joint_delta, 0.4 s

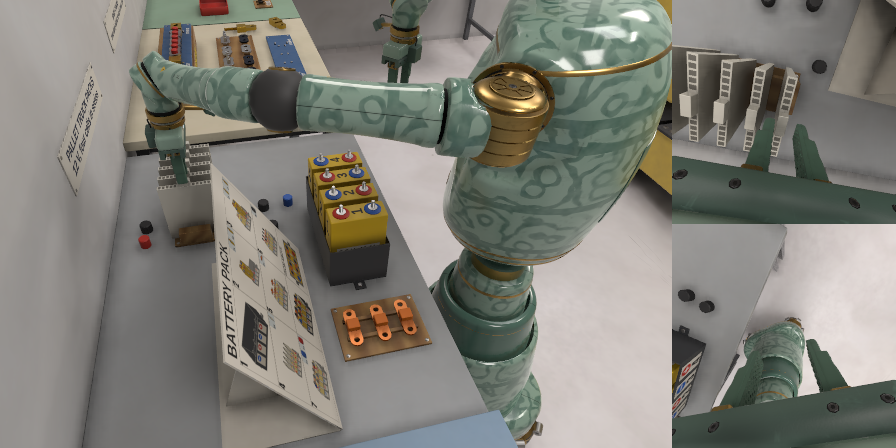R joints 109 55 -107 130 -118 96 55, 365 -216 214, 1 0 -100, -17 -98 0, 51. L joints 99 22 -113 38 138 -94 81, 642 297 183, 0 0 -100, -64 77 0, 23. Torso joints 354. Base. Camera 8 863 772, 32 -66 -68, -89 -45 1

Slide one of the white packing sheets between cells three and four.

L479490505477489514482500 B500500500
